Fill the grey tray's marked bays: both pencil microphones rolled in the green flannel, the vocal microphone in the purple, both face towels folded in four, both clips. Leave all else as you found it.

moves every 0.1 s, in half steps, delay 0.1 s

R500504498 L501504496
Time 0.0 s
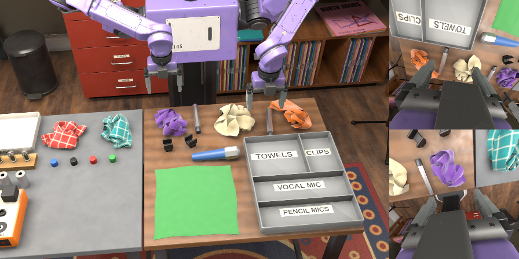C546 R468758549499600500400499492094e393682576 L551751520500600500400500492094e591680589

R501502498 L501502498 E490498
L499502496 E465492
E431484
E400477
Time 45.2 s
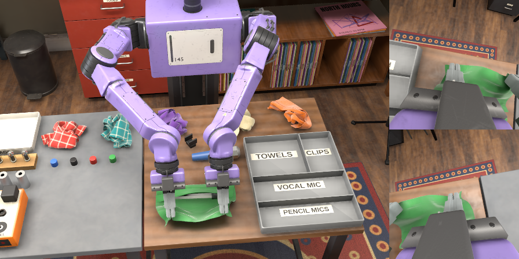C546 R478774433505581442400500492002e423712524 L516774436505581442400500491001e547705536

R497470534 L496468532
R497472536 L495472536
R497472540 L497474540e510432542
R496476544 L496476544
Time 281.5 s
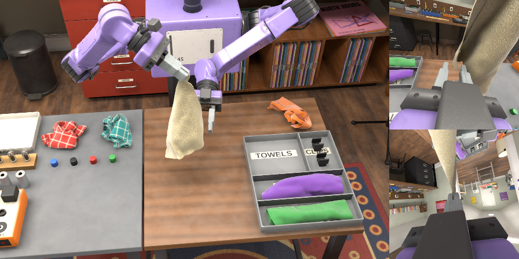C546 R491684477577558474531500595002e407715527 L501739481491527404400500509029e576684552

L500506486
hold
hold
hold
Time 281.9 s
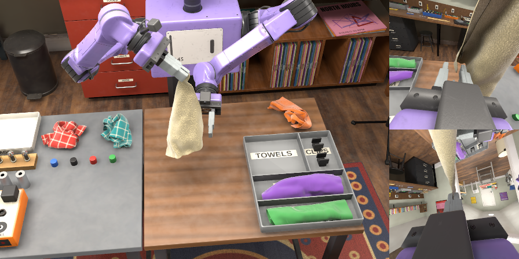C546 R491684477577558474531500595002e407715527 L502740478493526404400500507029e575685551

hold
hold
hold
hold
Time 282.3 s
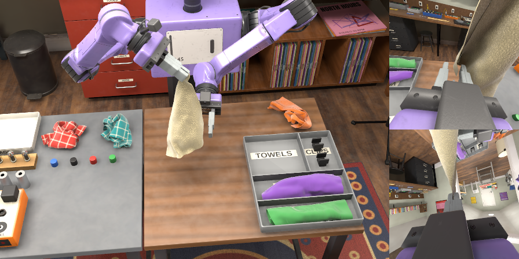C546 R491684477577558474531500595002e407715527 L502740478493526404400500507029e574685551

hold
hold
hold
hold
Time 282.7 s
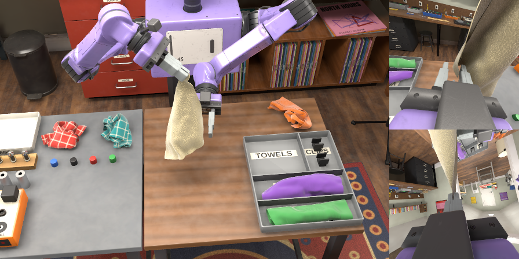C546 R491684477577558474531500595002e407715527 L502740478493526404400500507029e574685551

hold
hold
hold
hold
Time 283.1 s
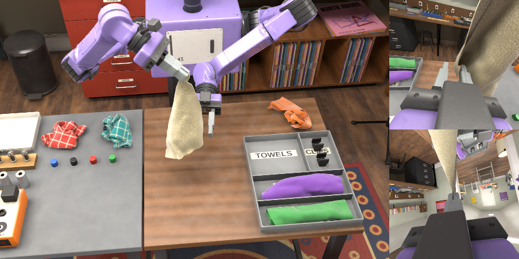C546 R491684477577558474531500595002e407715527 L502740478493526404400500507029e574685551

hold
hold
hold
hold
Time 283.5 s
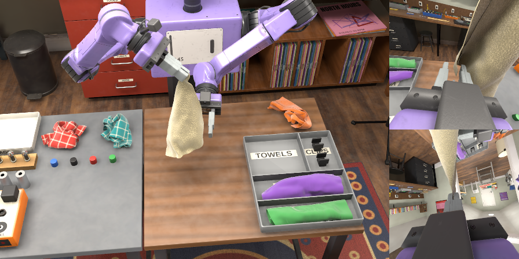C546 R491684477577558474531500595002e407715527 L502740478493526404400500507029e574685551

hold
hold
hold
hold
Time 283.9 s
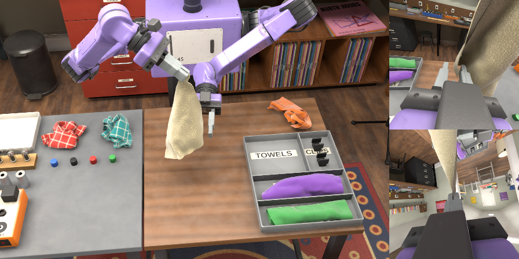C546 R491684477577558474531500595002e407715527 L502740478493526404400500507029e574685551

hold
L501504494
L501504490
L504506484
L504506482
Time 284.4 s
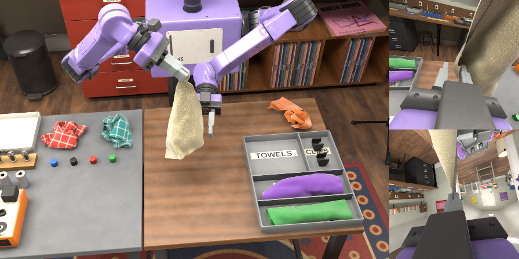C546 R491684477577558474531500595002e407715527 L502740478493526404400500507029e574685551

L504506482
L502504484
hold
hold
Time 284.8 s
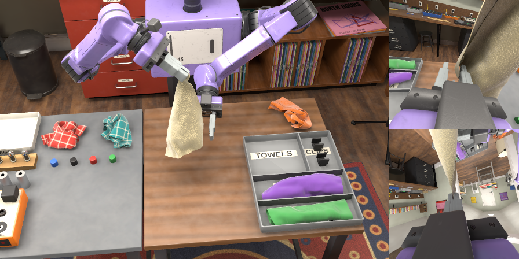C546 R491684477577558474531500595002e407715527 L502740475493526404400500507029e575686550

hold
hold
hold
hold
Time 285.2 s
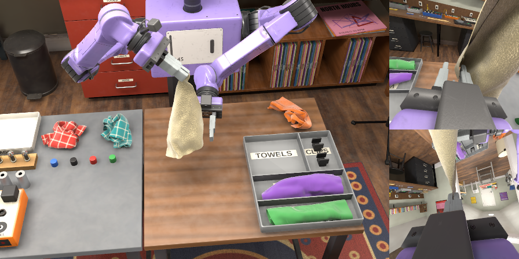C546 R491684477577558474531500595002e407715527 L502740475493526404400500507029e575686550

hold
hold
L500504498502500500494
L498504498
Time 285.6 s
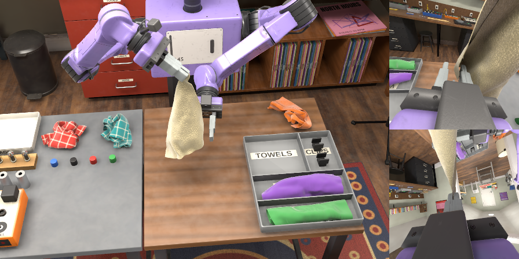C546 R491684477577558474531500595002e407715527 L502740475493526404400500507029e575686550

L496502497500500500494
L495502495
L495502495500500500494
L495504495
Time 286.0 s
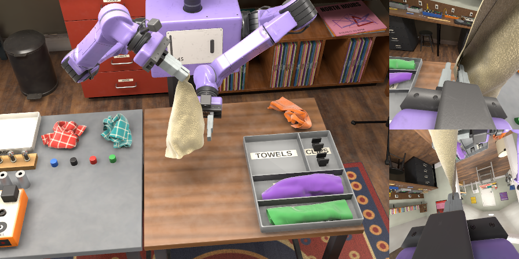C546 R491684477577558474531500595002e407715527 L502740475493526404400500507018e574686550

L494504497500500500496
hold
L498502498500500500497
hold
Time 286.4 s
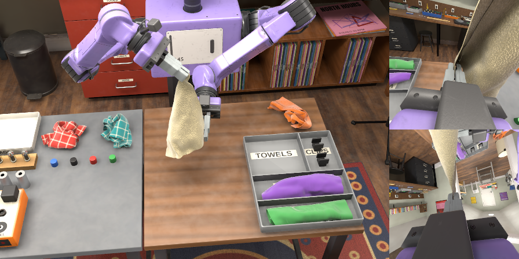C546 R491684477577558474531500595002e407715527 L501741475493526404400500507007e573686550

L501502496
L501504496500500500504
hold
hold
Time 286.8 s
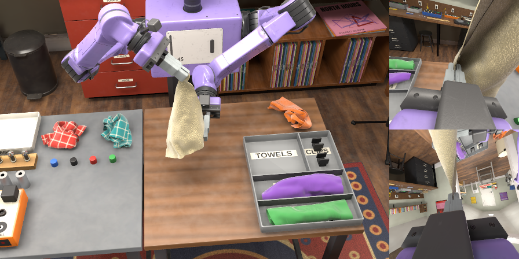C546 R492684477577558474531500595002e407715527 L501740475493526404400500507006e573686550

hold
hold
hold
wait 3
Le516506500
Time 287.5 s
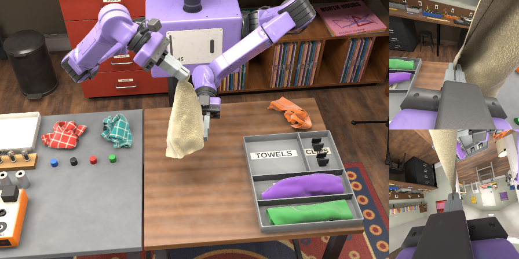C546 R491684477577558474531500595002e407715527 L501741475493526404400500507006e573686550

L498502498e532532486
Le546556474
Le550570470
Le548578472
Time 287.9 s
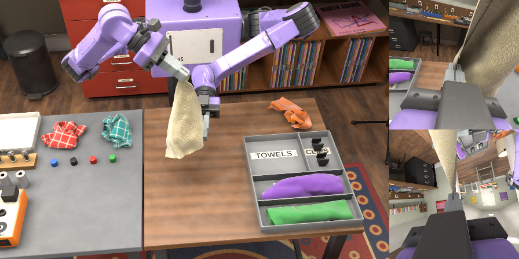C546 R491684477577558474531500595002e407715527 L500740475493526404400500507006e577691547

Le542582475
Le537582479
L503502496500502500500e530568486
L503502494
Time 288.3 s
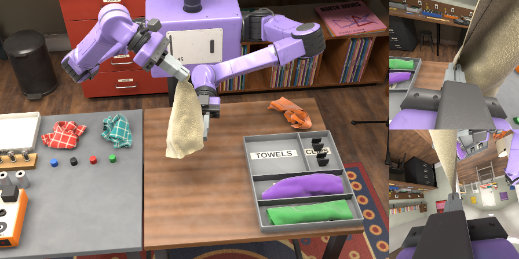C546 R491684477577558474531500595002e407715527 L500740475493526404400500507006e584706542

R500502498 L505502495500506498500
R500504500 L505502495502510498500
R500504502 L507500493505514497500
R502506502500498500500 L509500493505518497500
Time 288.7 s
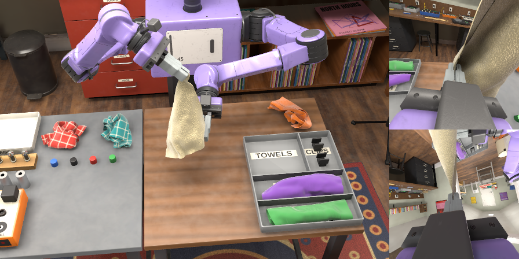C546 R491684477577558474531500595002e407715527 L501740475490527404401501511006e587711541

R501506504 L511500491506522497500
R501506506 L511500491506528497500
R501506508500498500500 L514498490509530495500
R501506510 L515496490509534495500
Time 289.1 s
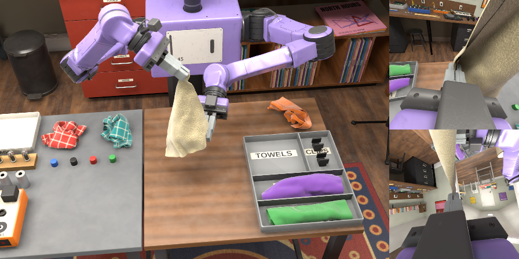C546 R491684478578558475531500595002e406715527 L503740474480530407402502522006e594711545

R501508510500496500500 L517496490509536493500
R501508510 L517496492511538493500
R500508512502496500500 L517494492511540493500
R500508512502496498500 L517494494511542493500
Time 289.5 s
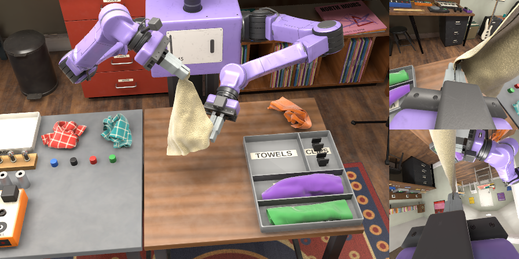C546 R492685481578558476529501596002e405716528 L506739472461537416410504544006e602710552

R500510514e490508503 L517494494511544493500
R502510514500496500500e487508504 L517492496511546493500
R502510514500496500500 L519488494511544493500
R502510514500496500500 L519486494509542493500
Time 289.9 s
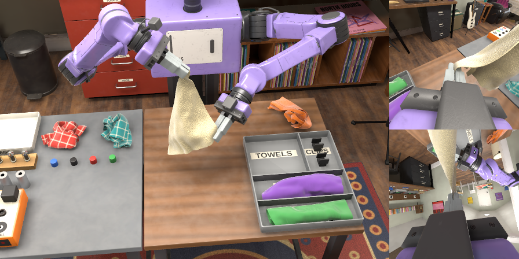C546 R492686484579557478527500596002e404718528 L509737472443544431424504565006e606706558

R500510516500496500500 L517486496509542495500
R500510516500496500500 L514490498509544495500
R502510514500496500500 L512492502509546495500
R502510514500494500500 L512490504509544493500
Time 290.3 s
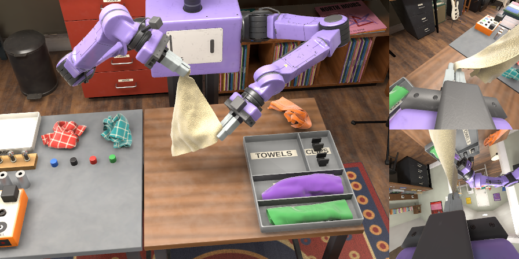C546 R492688487579557480525500597002e402719528 L512735472430550448442503581006e608709559

R502510516 L509490505505540491500
R502510518500494500500 L507488505500538488500
R503510521500494502500 L508490503494536485500
R507510521498494502500 L508488503490534483500
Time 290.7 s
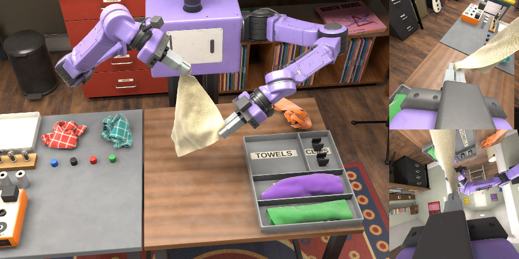C546 R492689490580557482522500598002e400720529 L513733473424554465460503592006e607715555

R509512523497494504500 L510488501489534480500
R513512526497492504500 L510486503489534480500
R512512528497492504500 L510484501487536480500
R514512530495490503500e500500500 L508486501487536480500
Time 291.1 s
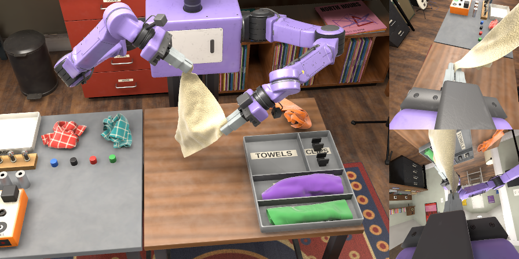C546 R494691495580559484518502598002e400721529 L515730474424562478483513598006e603714552

R516514530495490503500e500500500 L508486501487536480500
R518514531495490505500 L508484501487536478500
R520514531495490505500 L510484501487534478500
R520516533495490505500 L510482499487534478500
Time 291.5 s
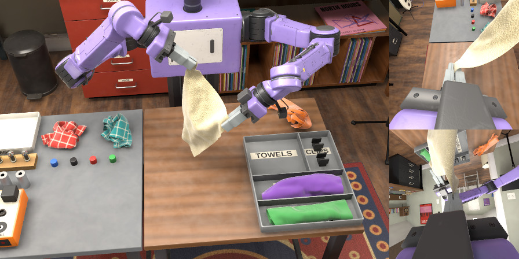C546 R496693501579560487512505599002e400722529 L517727475429569489506522597006e598712548

R520516533495490503500 L510484499489534480500
R520516533495488503500 L510484499489536480500
R520514531495488505500 L510486499489534480500
R520514529495488505500 L508484499489534480500
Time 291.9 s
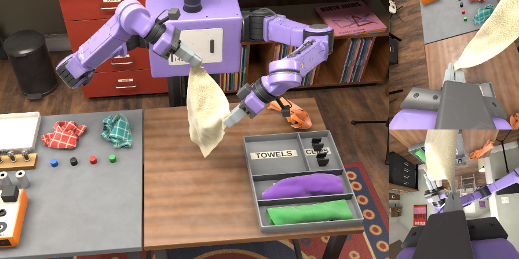C546 R499695506578562489507508599002e401722528 L518724476435576496525526593006e592709545

R522516529495490505500 L508486499489532480500
R520516529495490503500 L510488497488532482500
R521518527495490503500 L510488497486530486500
R521518525495490503500 L508488497483532490500e497492504
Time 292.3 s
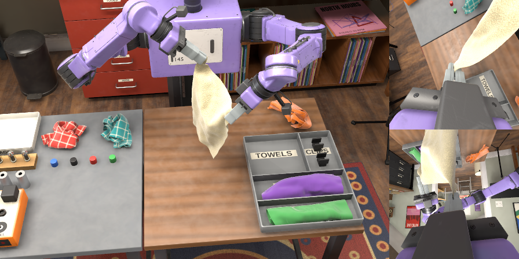C546 R503697512577564493500512599002e402722528 L520721476445583503548529583006e586705543

R523520527495488503500e515498494 L508488499481532491500
R525522528495488503500 L508488499479534493500
R527524528495486503500 L508486501478534495500
R528526528495486505500 L508486501476534495500
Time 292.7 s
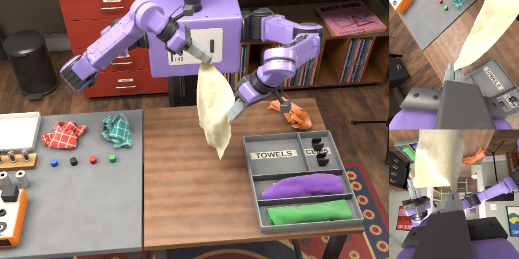C546 R507700517576565496493514599002e404723526 L522719477450586503564535568006e583705542

R528526530495486505500 L508486503476534495500
R530528530495486505500 L507488505477534493500
R530528530495486503500 L507488507479534493500
R528528528495486503500 L507488507478532495500
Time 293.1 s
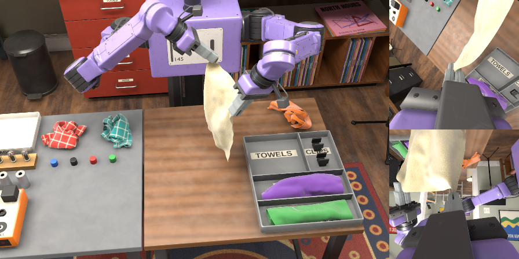C546 R512704523574567500485517597002e407723525 L523716478453588501577540549006e584704542

R527526526495488503500 L507488505480532495500
R527526524495488503500 L507490505480530495500
R525524524495488503500 L505490505482528496500
R523524521495488503500 L503492505484524496500
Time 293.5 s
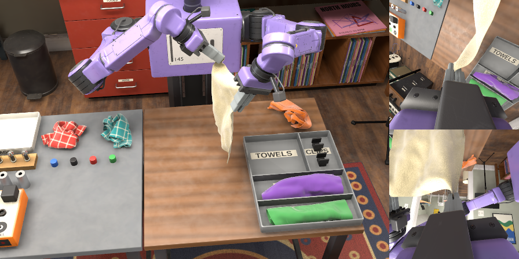C546 R516708527573569503478519596002e411724524 L524714480456590499585542531006e585703543

R520520517495490503500 L504494503486522496500
R518518515e521500495 L504494503488520496500
R515514510498494502500e515500496 L504496501490516499500
R511512508 L502498500492510499500
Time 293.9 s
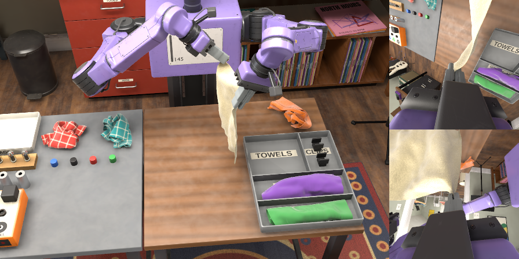C546 R520711531571570505472521594002e414725523 L525713481458591497590542514006e586703544

L500500498496506499500
R504506501500498500500
hold
hold
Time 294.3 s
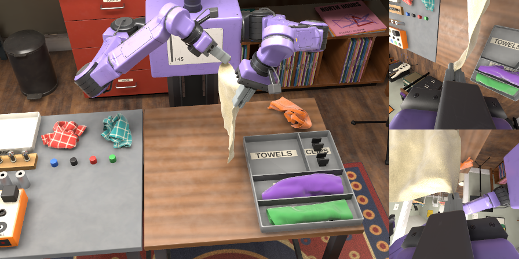C546 R521712532571570506470521593002e415726522 L525712482458591496590542510006e586704544

L501502496
hold
hold
hold
hold
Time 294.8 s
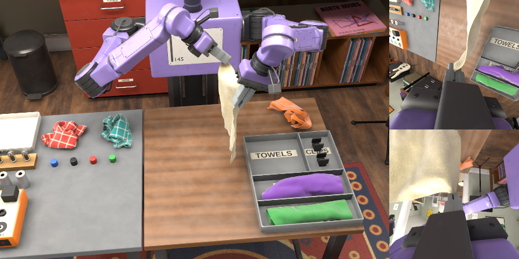C546 R521712532571570507470521593002e416726522 L525712482458591496590542510006e587704544

hold
R500502498
hold
R500504498 L499504496
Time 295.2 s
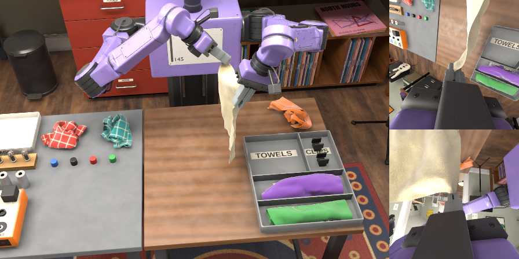C546 R521712532571570507470521593002e416726522 L525712482458591496590542510006e587704544

R500508500500500502500 L499508494
R500516502 L499516492e515506506
R499522504 L501522490e516512502
R499526504499500504500 L501526490
